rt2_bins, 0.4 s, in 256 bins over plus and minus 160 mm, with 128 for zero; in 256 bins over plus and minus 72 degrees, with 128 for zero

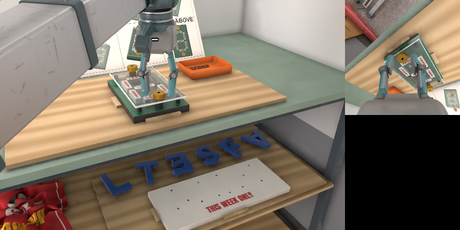R 586 495 75, 0 0 -100, -83 56 0, 43. Base. Camera 359 -74 347, 36 80 -48, 91 -42 -1

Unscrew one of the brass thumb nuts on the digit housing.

0 128 128 126 128 128 128 140 128 128 128
